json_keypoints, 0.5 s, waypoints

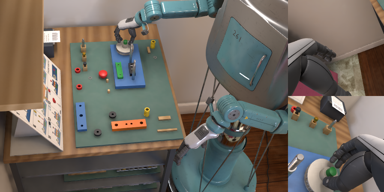R 258 -518 869, 1 -1 -100, 59 -81 2, 32, tips 15 23 125, 24 70 126, 6 69 126. L 390 124 921, 0 0 -100, -100 0 0, 96, tips 15 12 123, 21 -106 124, 4 -106 125. Base. Camera 1028 626 2105, -41 -51 -76, -83 55 8
{"right": {"points": [256.2, -516.5, 989.0, 242.6, -497.1, 868.6, 273.3, -538.9, 869.5], "thumb": [15.4, 23.0, 124.5], "index": [24.0, 70.4, 125.6], "middle": [6.1, 69.2, 125.6]}, "left": {"points": [390.4, 124.0, 1041.1, 332.4, 124.0, 921.1, 448.4, 124.0, 921.1], "thumb": [15.2, 11.9, 123.1], "index": [21.2, -105.6, 124.3], "middle": [4.1, -106.2, 125.3]}, "base": [0.0, 0.0, 0.000]}

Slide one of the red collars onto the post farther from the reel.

{"right": {"points": [259.8, -516.2, 1013.5, 246.7, -497.4, 893.1, 276.5, -538.1, 894.0], "thumb": [15.3, 23.9, 124.5], "index": [23.9, 70.0, 125.6], "middle": [5.8, 69.4, 125.6]}, "left": {"points": [390.4, 124.2, 1041.1, 332.4, 124.2, 921.1, 448.4, 124.2, 921.1]}, "base": [-0.1, -0.1, 0.000]}
